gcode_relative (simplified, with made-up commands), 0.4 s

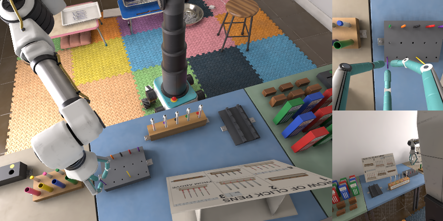R 566 -555 869, 0 0 -100, 62 79 0, 15, tips 0 -14 200, 12 7 200, -12 7 200. Camera 827 -406 1556, -50 20 -84, 43 90 -4

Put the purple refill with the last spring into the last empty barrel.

G91 G1 X0.0 Y0.0 Z0.0 A0.0 B0.0 C0.0 S2.7
M100 (thumb) 0.0 4.2 0.1
M100 (index) -6.1 -3.0 0.1
M100 (middle) 5.0 -3.1 0.0
